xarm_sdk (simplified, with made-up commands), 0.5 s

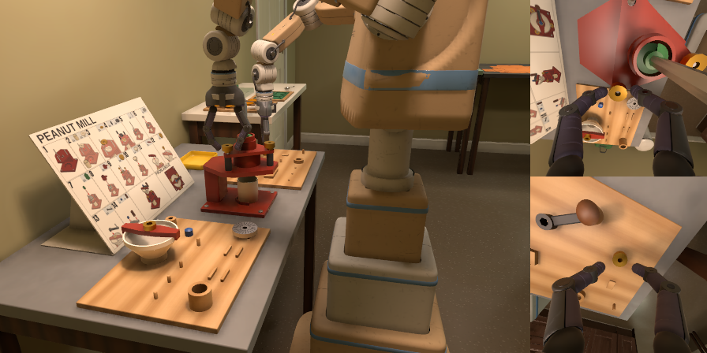R 407 -369 65, 1 0 -100, 35 -94 0, 39, tips 0 -28 146, 0 28 147. L 392 64 185, 0 0 -100, -99 -17 0, 33, tips 0 25 146, 0 -24 146. Base. Camera 65 969 478, 23 -90 -37, -97 -24 -2
right.set_servo_cartesian([407.3, -368.7, 65.1, -180.0, -0.6, 20.6])
right.set_gripper_position(265)
right.move_thumb(0.0, -28.2, 146.1)
right.move_index(0.0, 27.7, 146.6)
left.set_servo_cartesian([392.1, 64.5, 184.5, 179.9, 0.1, -80.5])
left.set_gripper_position(222)
left.move_thumb(0.0, 25.5, 146.3)
left.move_index(0.0, -24.1, 146.4)
base.move(0.0, 0.0, 0.0)

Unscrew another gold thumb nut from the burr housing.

right.set_servo_cartesian([407.3, -368.7, 65.1, -180.0, -0.5, 20.6])
right.set_gripper_position(267)
right.move_thumb(0.0, -28.0, 146.1)
right.move_index(0.0, 28.7, 146.8)
left.set_servo_cartesian([392.1, 65.3, 184.7, 179.8, -0.1, -81.2])
left.set_gripper_position(154)
left.move_thumb(0.0, 19.5, 146.3)
left.move_index(0.0, -20.1, 146.4)
base.move(0.0, -0.1, 0.0)
